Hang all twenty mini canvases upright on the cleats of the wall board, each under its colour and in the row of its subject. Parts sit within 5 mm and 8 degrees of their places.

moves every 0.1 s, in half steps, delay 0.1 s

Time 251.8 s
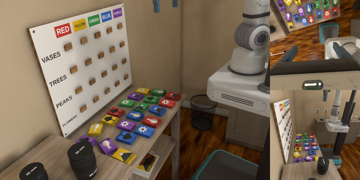C529 R529535463501600500566500575110e619473484

hold
R500504500
R500518500e500518500
R500534500e500536500
R500546500e500546500
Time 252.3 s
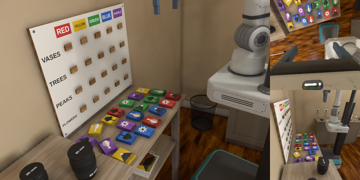C529 R529537463501600500566500575110e619474484

R500554500e500544500
R500552500e500542500
R500544500e500542500
R500538500e500542500
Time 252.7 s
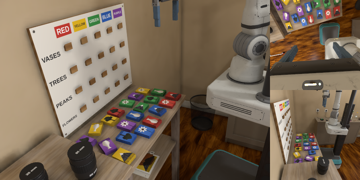C529 R529549463501600500566500575110e619484484

R500538500e500542500
R500532500e500542500
R500518500e500532500
hold
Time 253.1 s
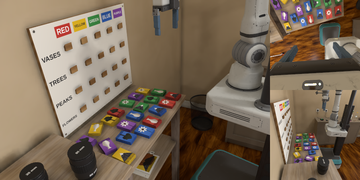C529 R529556463501600500566500575110e619493484

hold
hold
hold
R465522491503498499462
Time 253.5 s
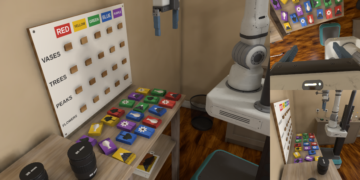C529 R529556463501600500566500575110e619495484

R429546481505496498500
R412564475507496494500
R421570480507496494500
R429572481506496496500
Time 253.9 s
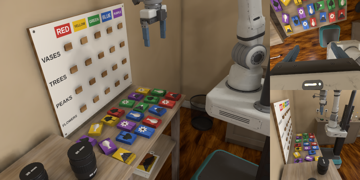C529 R515566459504600504564495577093e605496480

R428574480503496497500
R426574479505496498500
R427574482505494498500
R428576480504494500500
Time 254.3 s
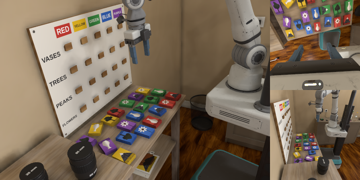C529 R499582455506599508561490578072e586503475

R428576480504496502500
R428576480504496502500
R429576481503496503500
R428578480502496505500
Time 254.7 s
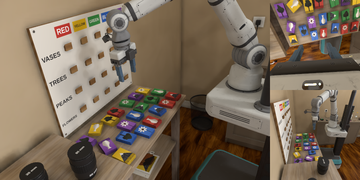C529 R484598450506599511558487580072e568513469

R428576480504496506500
R428576480503496508500
R428578480501496507500
R429578481500496509500
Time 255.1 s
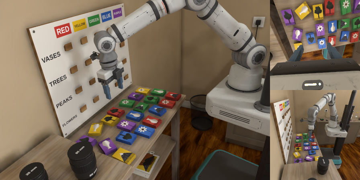C529 R470613447503599513557488581072e554526465

R428578480502494510500
R428576480501494512500
R428578480501496512500
R428578480500496513500
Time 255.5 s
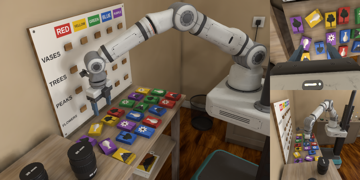C529 R453632442495599514554491583072e542542461

R428578480500496515500
R428578480497496516500
R429576481497496516500
R443566485500496515500
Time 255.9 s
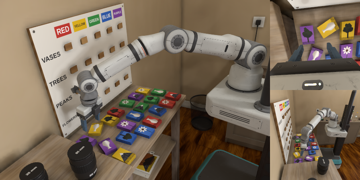C529 R438649438485598514553496585072e533563457

R461550489499496511500
R480526495499498506500
R492508499
hold
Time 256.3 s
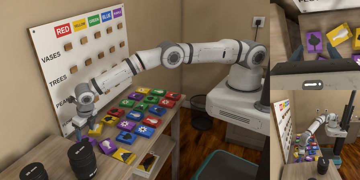C529 R431658436479597513551499586072e529578456

hold
R498532499
R498560499
R498562499
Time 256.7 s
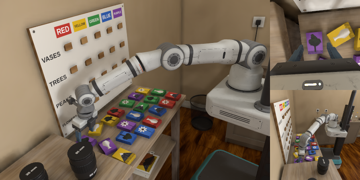C529 R430660436478597513551500586072e529580456

R500540500499500502482
R501522498
R500510500
R500504500
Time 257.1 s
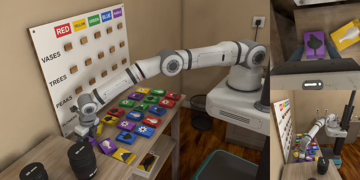C529 R430670436478597513551500586065e528586456

hold
hold
hold
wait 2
R498468499508500512500
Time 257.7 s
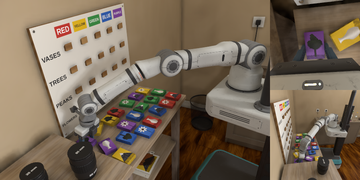C529 R430671436478597513551500586055e528586456

R500438504512498521500
R512424521504492520500
R523434546492488514500
R531440567488486512500
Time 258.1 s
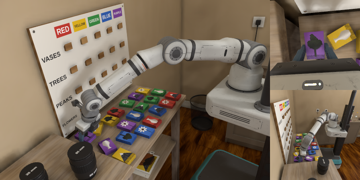C529 R431661438467593517549502587055e531569455

R538444576487486514500
R540448577488488517500
R538450581489490519500
R540452582490492522500
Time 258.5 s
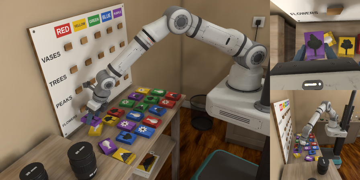C529 R438649453456590504539515591055e539544467

R539452584491496524500
R536452585494498528500
R535452586497498531500
R535452586499500530500
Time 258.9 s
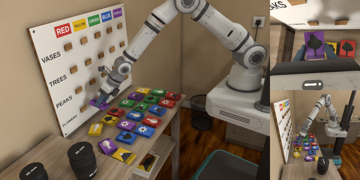C529 R446638471440580497531527591055e549528479

R535450588503504532500
R534450590507506534500
R536450591508508535500
R536452591511510534500
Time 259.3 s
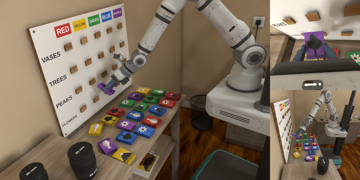C529 R453628490422563499525533591055e558519488

R535454588514510533500
R534456586516512532500
R533456583516512532500
R534456579517514530500
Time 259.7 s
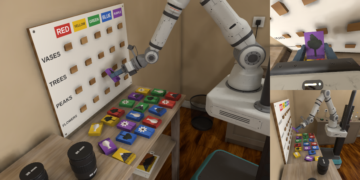C529 R461618509410542510524530592055e564515495

R532458578521516527500
R531460576523516526500
R530462575522516525500
R530464573522516525500
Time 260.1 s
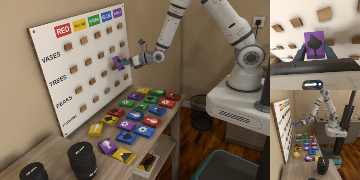C529 R468609526405520524529521593055e566515501

R529464571524518524500
R528464568525518522500
R527464567525518522500
R525466566523520522500
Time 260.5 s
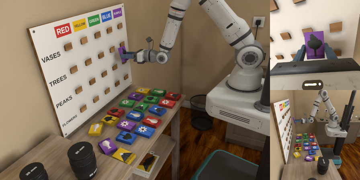C529 R474601541407499537537511592055e564517507

R520470562523520522500
R515476549520516518500
R510482535516512514500
R506490520
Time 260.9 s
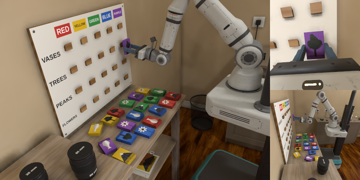C529 R479595554414479547548502588055e561521513

R504496506504502502500
R500498500
hold
R496500500
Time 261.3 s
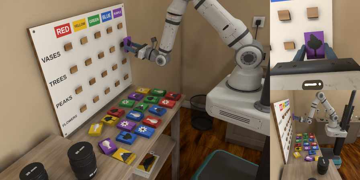C529 R480594556416474549550500586055e560523514

R482502510
R467504520
R467504520
R475504515
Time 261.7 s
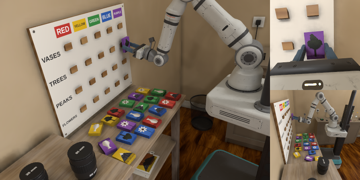C529 R476594558417474549550500586055e559524515

R486514507
R492526503
R497520501
hold
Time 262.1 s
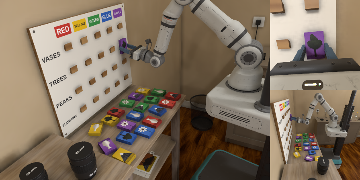C529 R472597561416474549550500586055e556528516

hold
R503500499499500502517
hold
hold
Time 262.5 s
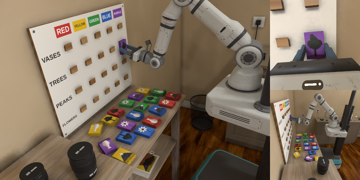C529 R472598561417474549550500586055e555529517

hold
hold
hold
hold
hold
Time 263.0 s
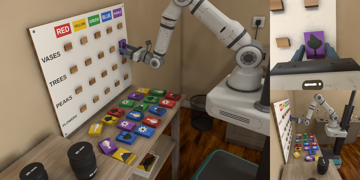C529 R472598561417474549550501586067e555529517

hold
hold
R523506488492500488500
R543514473487500475500
R545516459491498467500
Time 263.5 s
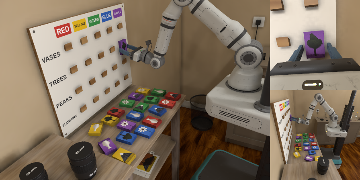C529 R473599560416478549550501586072e557527516

R530520452497496463500
R514524449500492461500
R504524443502488461500
R495524438503486464500
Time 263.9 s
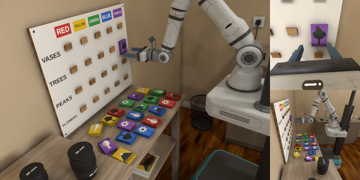C529 R481603550412502547547491588072e566516509

R487526437505486465500
R482528437505484465500
R480530438505482465500
R479528440507480466500
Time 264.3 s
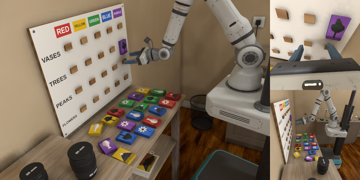C529 R478609537411524538533478592072e570512502

R476528441509480467500
R476528441508478468500
R476528441508478468500
R476528443510478469500
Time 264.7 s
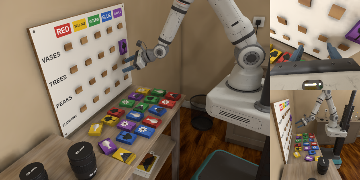C529 R474615524414544526512467594072e571510497

R474528442510476469500
R476530443509476471500
R475528445509476471500
R475528445509474471500
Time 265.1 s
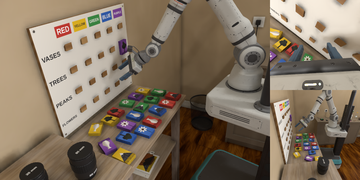C529 R469621513421559517491461592072e569511494

R473528444508474473500
R474528446508474473500
R474528446508474473500
R474528446510472474500
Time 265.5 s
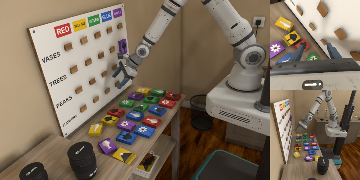C529 R463628499434575507463460584072e564515491

R472528446510472474500
R472528446507472475500
R474530446507472475500
R473530448506470476500
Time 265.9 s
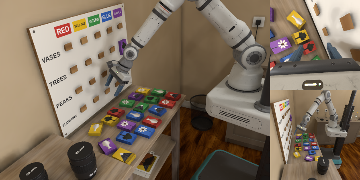C529 R457634488450587500439465571072e556521487

R471530447506470476500
R470530449506470476500
R470530449506470476500
R470532449505470478500
